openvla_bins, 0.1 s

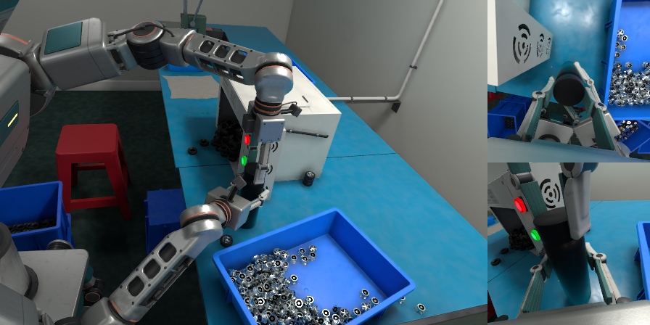R 26 77 936, 45 -22 87, 85 39 -34, 60. L 30 18 880, -13 79 60, 28 61 -74, 58. Camera 1491, 13 -79 -60

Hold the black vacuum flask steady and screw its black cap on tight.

128 128 128 128 128 128 91 128 128 128 128 128 128 127
